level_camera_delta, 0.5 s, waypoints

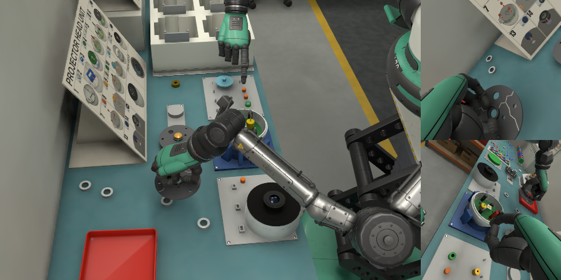R 78 742 1022, 0 100 -5, -7 -5 -100, 0, tips 33 78 95, 29 110 121, 5 40 63, -10 37 59, -22 38 54. L -69 779 653, 0 100 -1, 98 0 -20, 10, tips 17 -29 107, 18 -64 108, 6 -45 63, -10 -43 56, -22 -42 51. Base. Camera 1672, 0 71 71, 100 0 0

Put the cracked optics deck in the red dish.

R500500500t501499500i500500500m500500500r500500500l500500500 L387533350499489501490t500495498i501507497m500500500r500500499l500500500
